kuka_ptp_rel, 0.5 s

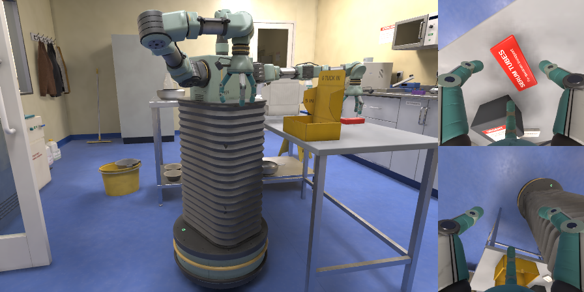R joints 119 49 -99 122 -102 112 69, 379 -217 996, -4 0 -100, -83 56 3, 105, tips 0 -60 147, 52 30 147, -52 30 147. L joints 101 83 -98 53 -128 113 -93, 340 743 874, 0 0 -100, 90 -43 0, 106, tips 0 61 147, 53 -30 147, -52 -31 147. Torso joints 266. Base. Camera 1067 -866 1071, -75 61 -25, 63 78 -1

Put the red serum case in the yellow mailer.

R: GRIP(104.9)
L: PTP_REL {A1 -6.61, A2 -0.25, A3 -0.22, A4 -0.24, A5 7.27, A6 -8.04, A7 3.56}
